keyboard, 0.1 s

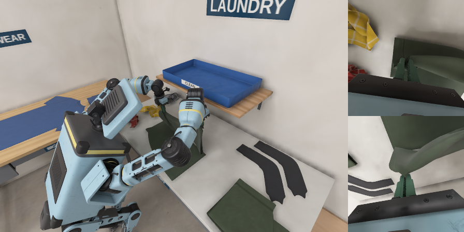R 123 618 765, 19 97 16, -61 -1 79, 3. L -118 712 1048, 10 99 7, 60 0 -80, 9. Base. Camera 860, -3 59 80, 100 6 0

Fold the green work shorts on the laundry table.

R> a4 f4 s4 k1 j3 z2 L> a4 f2 s3 k1 j1 x4
